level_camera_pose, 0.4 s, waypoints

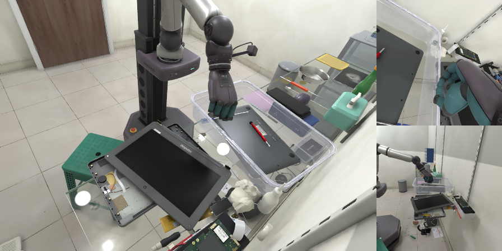R 146 399 457, 0 100 0, 23 0 -97, 0, tips 17 40 105, 19 53 108, 7 44 68, -10 41 60, -22 40 55. Camera 503, 8 70 71, 99 -12 0
R536600364500600500523500403000t500500500i500500500m500500500r500500500l500500500

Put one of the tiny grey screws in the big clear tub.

R556610369500600499523499403000t500502499i500498498
